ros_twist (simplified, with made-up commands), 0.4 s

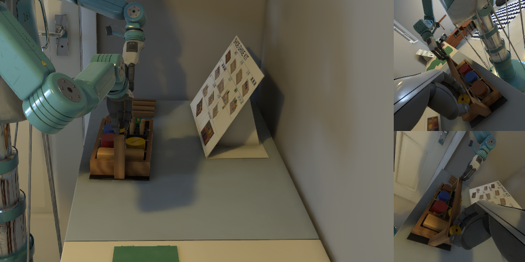R 329 12 158, 0 -1 -100, 36 93 -1, 19, tips 14 30 124, 24 64 125, 6 63 125. L 345 325 159, 0 0 -100, 2 100 0, 18, tips 15 -29 124, 24 -64 125, 6 -61 126. Base. Camera 390 -1411 800, 9 91 -41, 100 -8 5

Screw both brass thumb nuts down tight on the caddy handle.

right_twist: {linear: {x: 0.002, y: -0.001, z: 0.001}, angular: {x: 0.00, y: -0.01, z: -1.90}}
right_gripper: {position: 0.004}
right_thumb: {thumb_x: 0.000, thumb_y: 0.000, thumb_z: 0.000}
right_index: {index_x: 0.000, index_y: 0.000, index_z: 0.000}
right_middle: {middle_x: 0.000, middle_y: 0.000, middle_z: 0.000}
left_twist: {linear: {x: 0.001, y: -0.002, z: 0.000}, angular: {x: -0.01, y: 0.01, z: -1.90}}
left_gripper: {position: 0.003}
left_thumb: {thumb_x: 0.000, thumb_y: 0.000, thumb_z: 0.000}
left_index: {index_x: 0.000, index_y: 0.000, index_z: 0.000}
left_middle: {middle_x: 0.000, middle_y: 0.000, middle_z: 0.000}
cmd_vel: {linear: {x: 0.000, y: 0.000}, angular: {z: 0.000}}
